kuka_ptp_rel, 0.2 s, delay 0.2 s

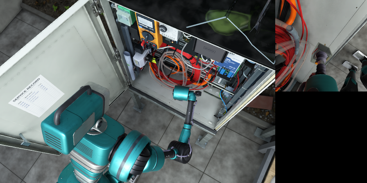R joints 58 28 -19 92 -150 92 -116, 503 -189 103, 25 2 -97, -69 -70 -19, 0. Torso joints 278. Camera 86 -318 1347, 24 27 -93, 52 -85 -12

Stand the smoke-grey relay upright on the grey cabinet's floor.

PTP_REL {A1 4.87, A2 -2.68, A3 -5.33, A4 -9.89, A5 1.35, A6 0.06, A7 0.35}
